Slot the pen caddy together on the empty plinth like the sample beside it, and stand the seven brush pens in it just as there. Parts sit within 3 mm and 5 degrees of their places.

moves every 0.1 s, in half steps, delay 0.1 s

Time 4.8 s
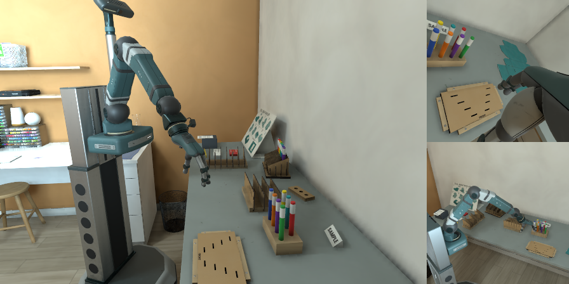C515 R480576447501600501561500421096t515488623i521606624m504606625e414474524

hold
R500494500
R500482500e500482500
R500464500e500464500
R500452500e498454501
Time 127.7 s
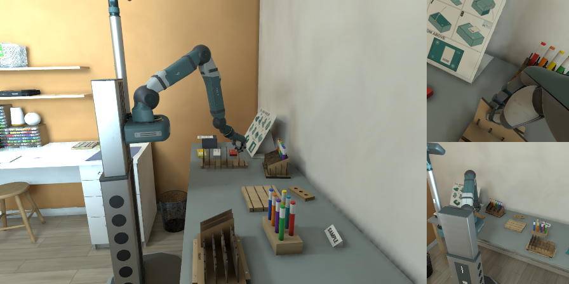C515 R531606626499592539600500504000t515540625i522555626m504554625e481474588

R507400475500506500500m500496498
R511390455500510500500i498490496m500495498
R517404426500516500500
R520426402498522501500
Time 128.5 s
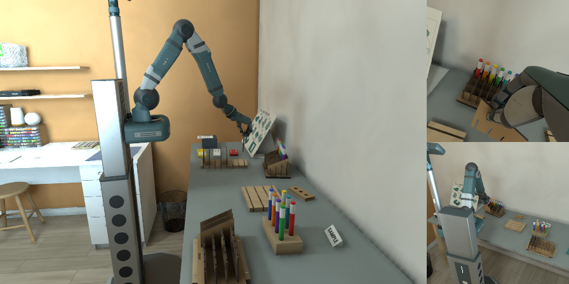C515 R537577590510592537597500476000t515541625i521554625m504555625e464451565

R493502364498530501500
R487502364498532501500
R484502360498532501500
R484502360497532499500
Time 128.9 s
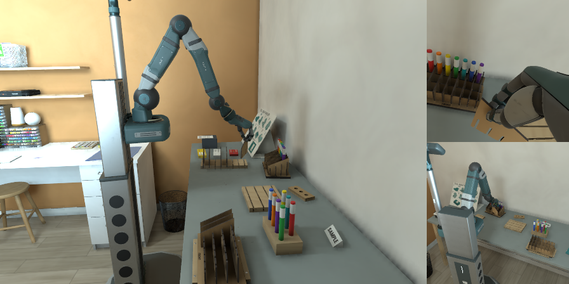C515 R534577561517592534589500454000t515541625i521554625m504555625e462449554

R485502362497534499500
R487502362498534501500
R488502361498534501500
R488502359498532501500t503514494
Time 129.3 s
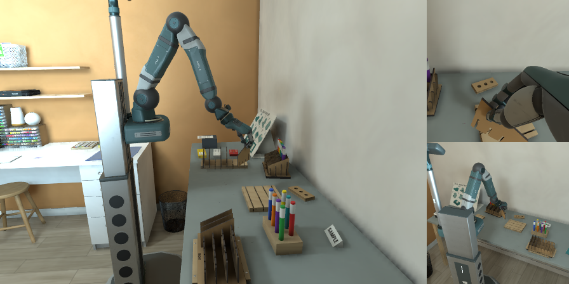C515 R532577533526592528575500434000t515541625i521554625m504555625e461449543

R488502359498532501500
R488500359498532501500
R487500362498530501500
R484502360498528501500
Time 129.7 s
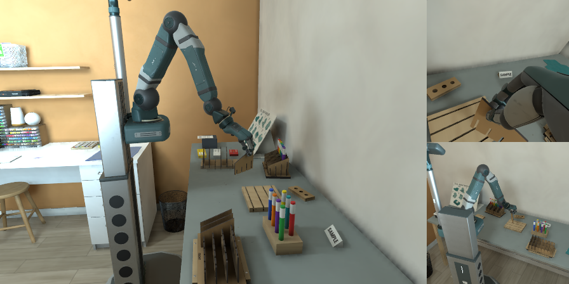C515 R530577504531593521558500418000t515541624i521554625m504555625e460451533

R480502360498528501500
R476502361498526501500
R473502364498526501500
R466502364498526501500t502514495
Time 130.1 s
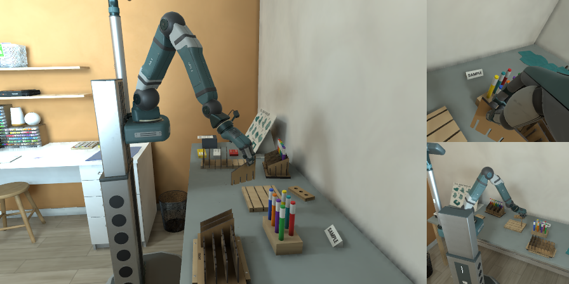C515 R526577475534593515541500409000t515541624i521554625m504555625e458454522

R459502366498526501500
R453502368498524501500
R446502372498524501500
R438502375498524501500
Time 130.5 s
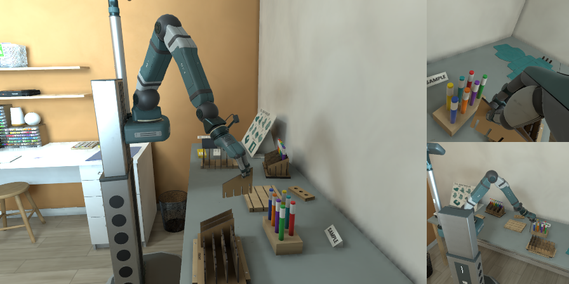C515 R517577448536593508523500403000t515540624i521554625m504555625e455458511

R432506381498524501500
R433516391498522501500
R449534422498516501500
R467548454498508501500
